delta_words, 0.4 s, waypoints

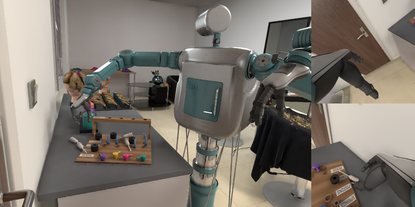R -339 346 955, 30 93 -22, -78 11 -61, 24, tips 15 19 125, 15 72 126, 6 43 74. L 296 138 494, 0 100 0, 86 0 51, 96, tips 15 12 123, 21 -106 124, 4 -106 125. Base. Camera 476, 1 24 97, 100 -6 0

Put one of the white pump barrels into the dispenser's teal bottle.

R left 19 down 83 near 14 tipnear 6 cw 2 tipright 7 close 6t500505500i500497500m500500500 L right 0
